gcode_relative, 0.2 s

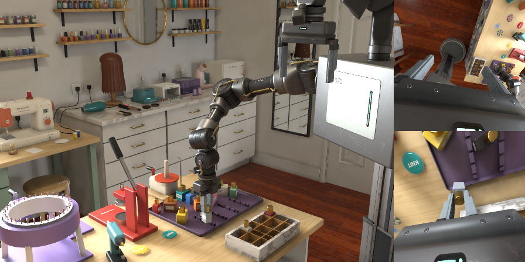R 416 -436 109, 1 0 -100, -92 -40 0, 21. L 401 149 724, 0 0 -100, 45 -89 0, 110. Base. Camera 981 989 881, -33 -90 -28, -94 35 -1

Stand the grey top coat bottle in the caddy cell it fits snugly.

T1 G91 G1 X-28.3 Y11.6 Z12.6 A0.4 B0.0 C-8.2 S0.0
